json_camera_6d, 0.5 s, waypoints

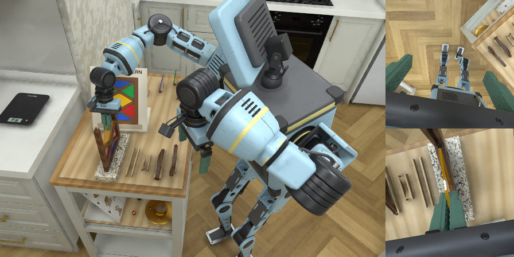R -343 -6 1197, -6 86 51, -100 -9 3, 3. L 0 62 777, -5 70 71, -45 -65 61, 110. Base. Camera 1919, 4 -70 -71
{"right": {"position": [-0.343, -0.006, 1.197], "rotation": [-0.070, 0.502, -0.862, -0.995, -0.091, 0.028], "gripper": 0.003}, "left": {"position": [0.000, 0.062, 0.777], "rotation": [-0.894, 0.284, -0.347, -0.445, -0.652, 0.614], "gripper": 0.110}, "base": [0.000, 0.000, 0.000]}

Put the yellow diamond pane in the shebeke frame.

{"right": {"position": [-0.343, -0.005, 1.198], "rotation": [-0.070, 0.503, -0.861, -0.995, -0.092, 0.027], "gripper": 0.018}, "left": {"position": [-0.001, 0.063, 0.777], "rotation": [-0.894, 0.289, -0.341, -0.445, -0.649, 0.617], "gripper": 0.110}, "base": [0.000, 0.000, 0.000]}
